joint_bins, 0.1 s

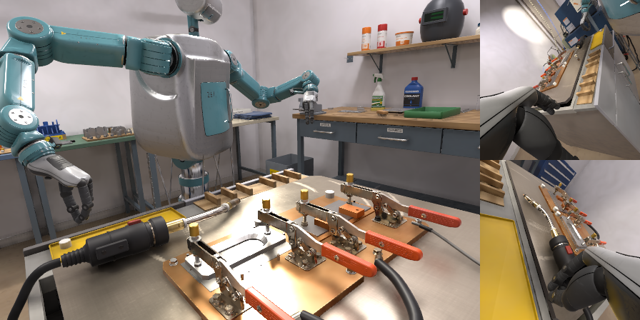R joints 80 133 -122 97 -24 33 85, 108 -608 871, 0 0 -100, 99 12 0, 0, tips 15 40 124, 24 51 126, 6 51 125. L joints 24 54 -9 105 97 -81 -55, 424 284 954, 4 -17 -98, -24 96 -18, 96, tips 15 12 123, 21 -106 124, 4 -106 125. Torso joints 320. Base. Camera 670 -1003 1119, -40 88 -24, 92 40 -6

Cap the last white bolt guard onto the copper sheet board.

131 129 126 124 127 135 122 0 128 125 128 128 131 128 128 129 128 128 128 128 128 128 128 128 255 128 128 128 128 128 128 128 128 128 128 128 128 128
